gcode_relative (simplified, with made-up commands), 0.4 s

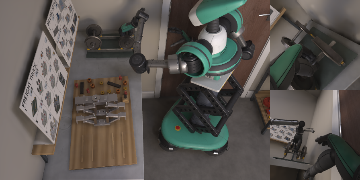R 364 -97 35, 70 69 -15, 29 -9 95, 96, tips 15 -12 123, 21 106 124, 4 106 125, -13 107 122, -28 104 102. L 590 108 77, -2 2 -100, -92 -40 1, 0, tips 17 -43 123, 19 -59 125, 5 -54 125, -12 -55 122, -27 -53 108. Base. Camera -288 1189 1299, 37 -48 -79, -80 -60 -1

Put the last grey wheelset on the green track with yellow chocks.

T2 G91 G1 X-0.6 Y0.5 Z-1.1
